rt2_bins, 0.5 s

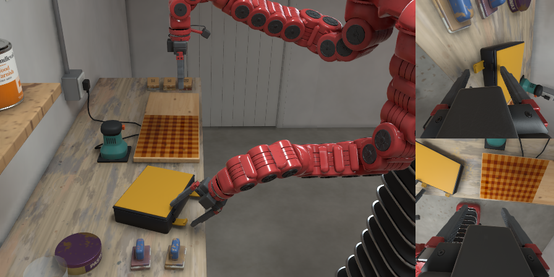R 664 -260 311, 0 0 -100, 0 -100 0, 80. L 649 104 54, 64 -23 -73, 69 -25 68, 72. Camera 611 982 793, -3 -87 -49, -100 3 1

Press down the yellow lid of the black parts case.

0 127 128 128 128 128 128 0 132 127 118 130 133 127 53
